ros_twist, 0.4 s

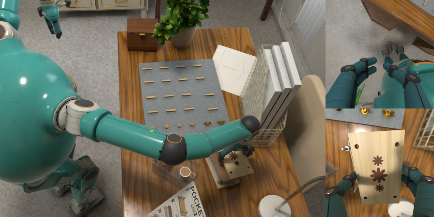R 464 -642 83, 0 -1 -100, 88 -48 1, 93, tips 0 -57 145, 12 53 147, -12 53 147. L 253 149 321, 0 1 -100, -26 -97 0, 14, tips 0 16 146, 12 -14 147, -12 -14 147. Base. Camera -173 -789 1271, 42 35 -84, 70 -71 5

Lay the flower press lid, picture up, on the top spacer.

right_twist: {linear: {x: -0.008, y: 0.003, z: 0.000}, angular: {x: 0.00, y: 0.00, z: 0.00}}
right_gripper: {position: 0.078}
right_thumb: {thumb_x: 0.000, thumb_y: 0.000, thumb_z: 0.000}
right_index: {index_x: 0.000, index_y: 0.000, index_z: 0.000}
right_middle: {middle_x: 0.000, middle_y: 0.000, middle_z: 0.000}
left_twist: {linear: {x: 0.000, y: 0.000, z: 0.000}, angular: {x: 0.00, y: 0.00, z: 0.00}}
left_gripper: {position: 0.014}
left_thumb: {thumb_x: 0.000, thumb_y: 0.000, thumb_z: 0.000}
left_index: {index_x: 0.000, index_y: 0.000, index_z: 0.000}
left_middle: {middle_x: 0.000, middle_y: 0.000, middle_z: 0.000}
cmd_vel: {linear: {x: 0.000, y: 0.000}, angular: {z: 0.000}}
